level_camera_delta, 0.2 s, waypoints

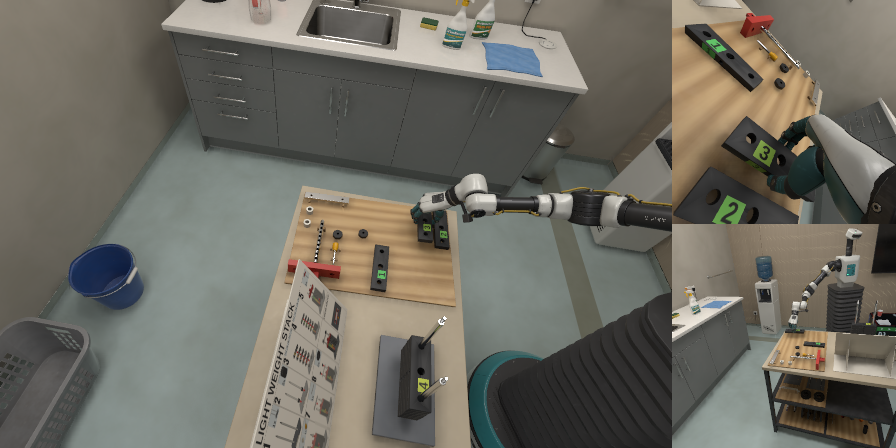R 388 984 765, 1 100 9, -99 0 11, 44, tips 16 14 125, 24 73 126, 6 73 126, -10 42 56, -22 41 51. Base. Camera 1048, 6 80 60, 100 -7 0

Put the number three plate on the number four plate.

R482453472499500499485t502533492i499483496m499483494r499501499l500500500 B500500500
